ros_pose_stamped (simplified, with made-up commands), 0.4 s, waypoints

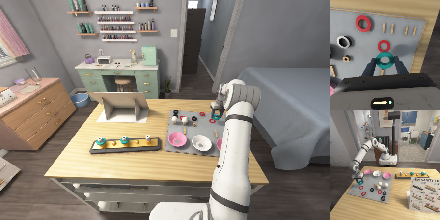R 697 -206 904, 0 -1 -100, 9 -100 1, 53. Base. Camera 9 153 1514, 78 2 -63, 3 -100 0
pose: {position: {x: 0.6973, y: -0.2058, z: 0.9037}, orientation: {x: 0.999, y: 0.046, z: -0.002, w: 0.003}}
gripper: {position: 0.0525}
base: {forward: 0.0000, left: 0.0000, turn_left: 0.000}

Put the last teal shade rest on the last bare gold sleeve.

pose: {position: {x: 0.6437, y: -0.0659, z: 0.9203}, orientation: {x: 0.999, y: 0.047, z: -0.003, w: 0.001}}
gripper: {position: 0.0467}
